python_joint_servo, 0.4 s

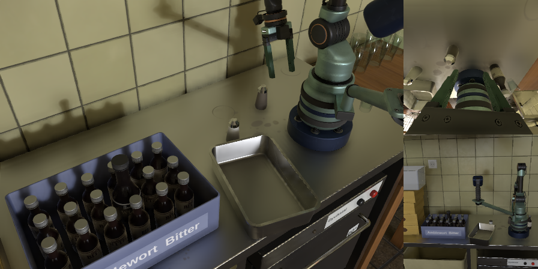R joints 45 -4 145 60 -171, 122 -121 117, -26 25 -93, -80 -60 5, 60. Camera 170 902 705, 14 -75 -64, -98 -19 0
arm.servo_j([0.782, -0.064, 2.525, 1.050, -2.990])
arm.gripper.move(0.060)

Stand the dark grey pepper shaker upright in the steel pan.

arm.servo_j([0.576, -0.124, 2.521, 1.056, -2.993])
